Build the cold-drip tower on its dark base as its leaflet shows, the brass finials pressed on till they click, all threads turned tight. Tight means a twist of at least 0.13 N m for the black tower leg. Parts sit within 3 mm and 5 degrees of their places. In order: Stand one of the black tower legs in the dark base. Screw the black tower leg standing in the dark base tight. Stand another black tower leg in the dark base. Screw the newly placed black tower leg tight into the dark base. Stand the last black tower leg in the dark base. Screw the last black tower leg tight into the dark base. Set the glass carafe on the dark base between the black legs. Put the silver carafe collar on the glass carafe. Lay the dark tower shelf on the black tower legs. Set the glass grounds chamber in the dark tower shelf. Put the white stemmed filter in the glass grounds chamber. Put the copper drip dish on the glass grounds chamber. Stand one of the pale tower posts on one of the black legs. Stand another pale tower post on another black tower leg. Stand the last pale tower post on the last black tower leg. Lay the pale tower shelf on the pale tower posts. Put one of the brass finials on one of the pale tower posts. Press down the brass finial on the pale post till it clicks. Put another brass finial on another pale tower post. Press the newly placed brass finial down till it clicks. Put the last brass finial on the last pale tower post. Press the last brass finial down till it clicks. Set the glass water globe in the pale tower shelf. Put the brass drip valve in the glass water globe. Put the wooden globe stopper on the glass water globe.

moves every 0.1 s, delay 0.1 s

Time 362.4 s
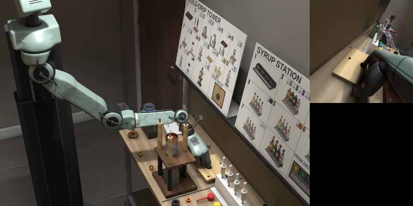C532 R557868700522597510540500408048t520510649i519602650m508553589r487549580e445801705

hold
Rt500502500i500499500
Rt500505500i500496500
hold
Rt500505500i500496500
Rt500504500i500495500
Rt500499500i500495500
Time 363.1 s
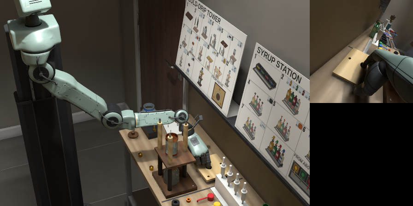C532 R557868700522597510540500408042t520514649i519598650m508553589r487549580e445801705

Ri500499500
Rt500509499i501492499m500500499r500500499
Rt501520498i502482498m500500496r500500496
Rt502528496i503475496
Rt502526496m500500496r500500496
Rt502527495i503473495m500500496r500500497
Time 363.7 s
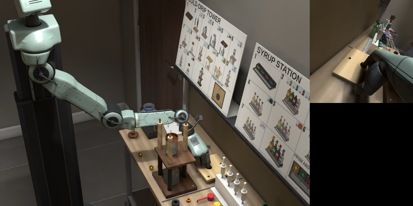C532 R557868700522597510540500408037t519517649i519594650m508553586r487549576e445801705

Rm500500496r500500497
Rm500500496r500501497
Rm500500496r500501497
R500499500
R500494500m500500497r500501497
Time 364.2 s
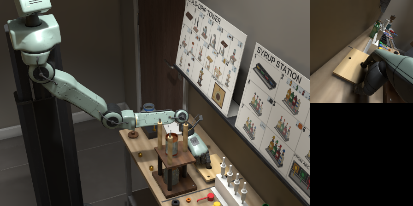C532 R558868700522597510540500408037t519517649i519594650m508553580r487550571e445801705

R500489500m500501497r500501497
R500488500
R500489500m500501498r500501498
R500493500
hold
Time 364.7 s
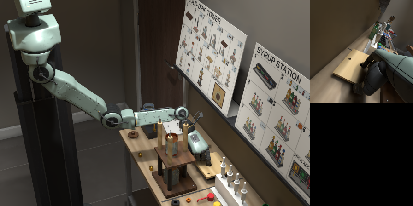C532 R558863700522597510540501408038t520517649i519594650m508554576r486551568e444801705

hold
hold
B495500500
B486500500
B476500500
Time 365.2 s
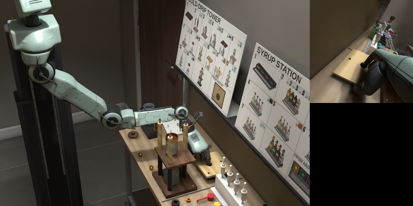C532 R557863702522597511540501408038t520517649i519594650m508554576r486551567e444801705

B467500499
B459500499
B452500499
B447500500
B443500500
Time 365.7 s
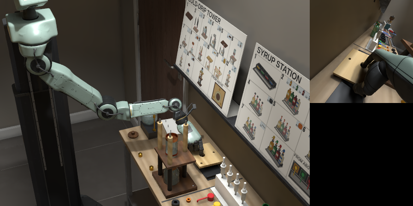C532 R549863722522597511540501408038t520517649i519594650m508554576r486551567e437801724

B442500500
B442500500
B443500500
B447500499
B452500499
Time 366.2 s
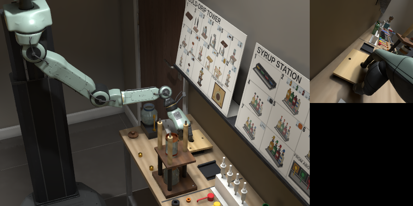C532 R537863752522597510540501408038t520517649i519594650m508554576r486551567e426801753

B458500500
B467500500
B476500500
B485500500
hold
